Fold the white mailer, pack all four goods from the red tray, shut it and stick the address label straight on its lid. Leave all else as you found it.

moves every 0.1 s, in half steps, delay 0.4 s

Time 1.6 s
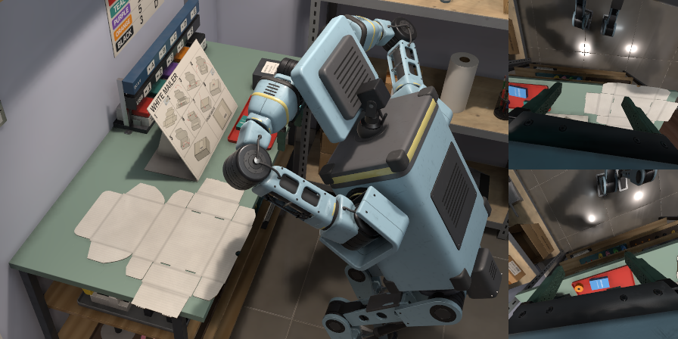C543 R564811675500600500456500410110e625779717 L531792599500600501457501410110e501759532

hold
R500496500 L500496500
R500488500e492504504 L500488500e495502507
R500476500e488502504 L503476499e494496511
R500466500e489490502 L502466501e497486509
R500458500e489484500 L500458500e499478508
R502452501502500501500e487480500 L500452500e501472509
R500452500e492474499 L500454500499500502500e502468505
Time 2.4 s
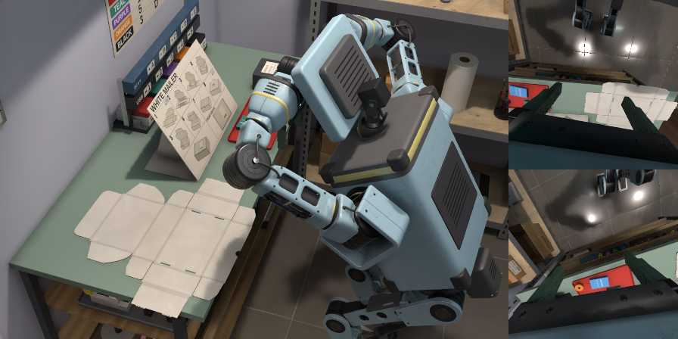C543 R564808675500600500457500410110e624779718 L531789599500600501457501410110e500759533

R500458500e494470498 L500458500e503468503
R500460500500500500500e496472499 L501460498e503470503
R500462500e496472499 L502462501e502470501
R500460500e496470499 L502460501502500501500e504466501
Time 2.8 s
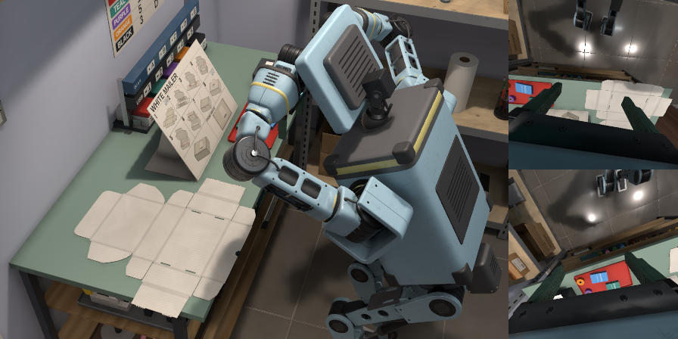C543 R564798675499600500457500410110e621774718 L531779599500600501457500410110e501753535

R500458500e497466497 L500456500e504464499
R500458500e499466497 L501458498e504464499
R501458498e501464496 L500460500e506462500
R500460500501500503500e501466496 L500462500e507462498
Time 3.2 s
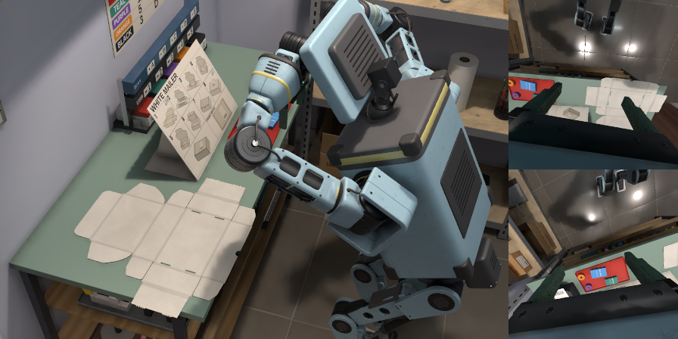C543 R564789675499600500457500410110e620768717 L531770599499600501457501410110e501745535

R502460501e501468496 L503460499e507464498
R502460501e501466496 L503458499e509462499
R500464500e502464494 L500464500e509464499
R500466500e502466494 L500466500e508466496
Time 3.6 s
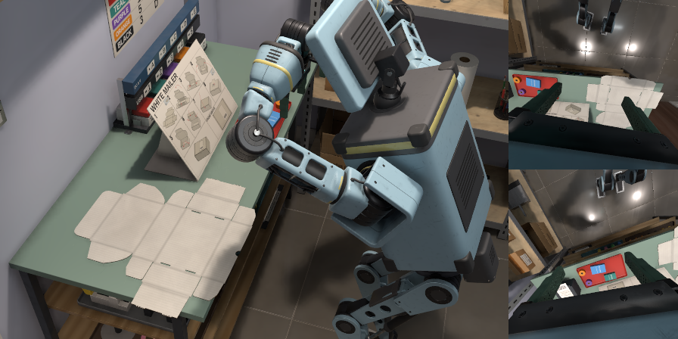C543 R564779675498600501457500410110e620760716 L531761599499600501457501410110e503737535

R501460498e503464492 L500462500e511462498
R500456500e503460491 L500456500e514460497
R500460500e503464491 L500460500e514464497
R500472500499500497500e503472491 L497472501e513474498
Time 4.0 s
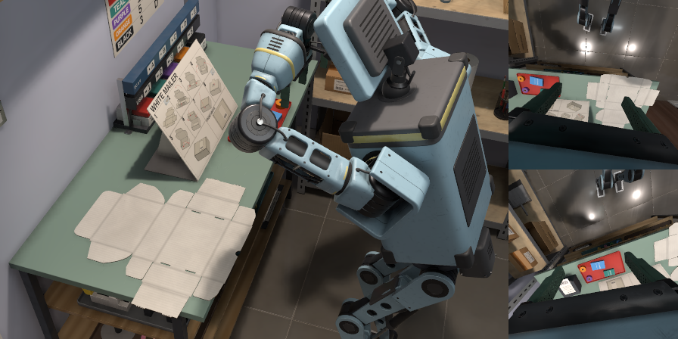C543 R564772675498600501457500410110e621754716 L532753599499600501457501410110e504731534

R497484501e510472489 L495484502498500499500e512482496
R497496503 L495494502499500497500e507494498
R497504501499500497500 L497504501e499506502
hold
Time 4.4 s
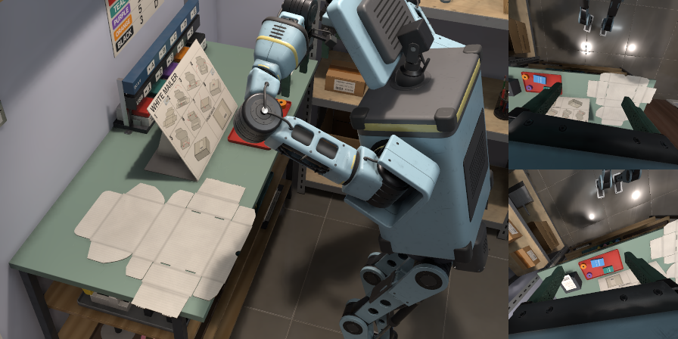C543 R564763675499600500457500410110e621745713 L532744599499600501457501410110e507722534

L500492500
R503494499501500503500
hold
B501501500
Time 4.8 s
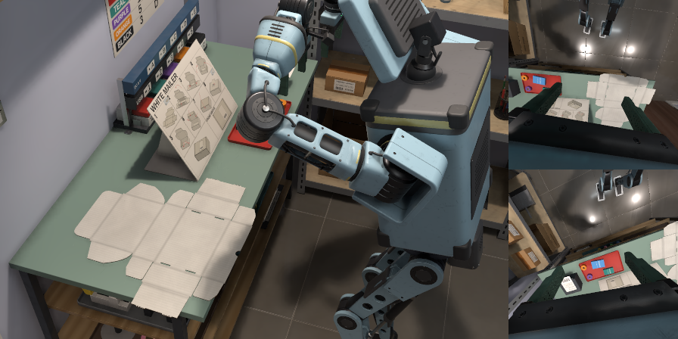C543 R564763675501600499457500410110e622743712 L530744599501600500457501410110e508722534

B502505501
B505510502
R497498497 B507515504
B509520505
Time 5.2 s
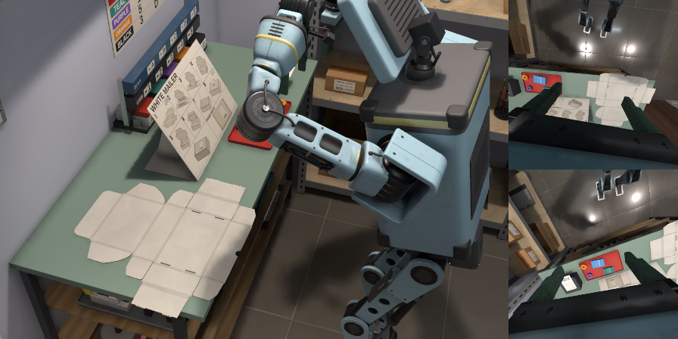C543 R564762675500600500457500410110e622743712 L531743599500600501457501410110e508722534

B511525505
B514528505
B515531507
L498500499 B516533508
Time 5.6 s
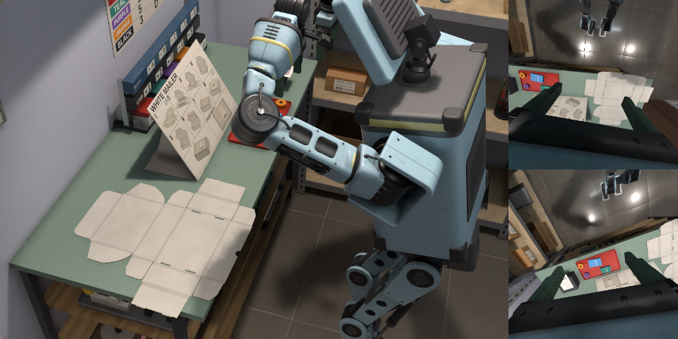C543 R557762670499600500458499409110e616743708 L525743594500600501458501409110e503722528

B516535508
B517536507
B517537508
B517536508
